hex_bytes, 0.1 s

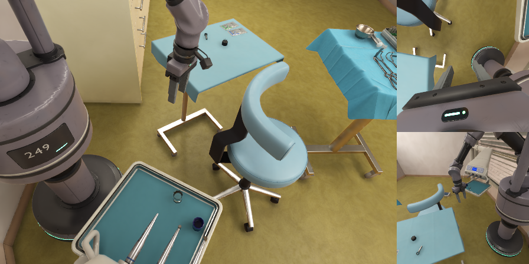R -13 556 573, -10 99 -3, -47 -7 -88, 56. Camera 665, 8 80 60, 99 -11 0

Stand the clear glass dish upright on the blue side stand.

85B86C8257C87CE73A7E4
